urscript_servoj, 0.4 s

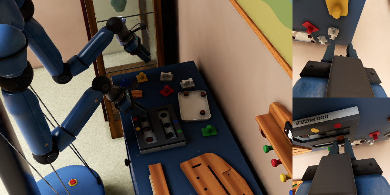R joints -32 -4 126 -19 -86 -153, 477 -57 73, 63 0 -77, 0 100 0, 20. L joints 11 9 118 12 -94 163, 568 264 106, 57 -10 -82, 17 98 0, 37. Torso joints 615. Base. Camera 336 -1272 1198, 10 75 -65, 98 -20 -8
servoj([-0.5547, -0.0762, 2.1919, -0.3392, -1.5090, -2.6700]) # right
rq_move(201) # right
servoj([0.1940, 0.1580, 2.0676, 0.2093, -1.6436, 2.8513]) # left
rq_move(155) # left
set_torso([0.615])
set_base([0.000, 0.000, 0.0000])

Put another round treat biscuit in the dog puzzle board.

servoj([-0.5512, -0.0826, 2.1583, -0.3377, -1.4720, -2.6601]) # right
rq_move(207) # right
set_base([0.000, 0.000, -0.0002])
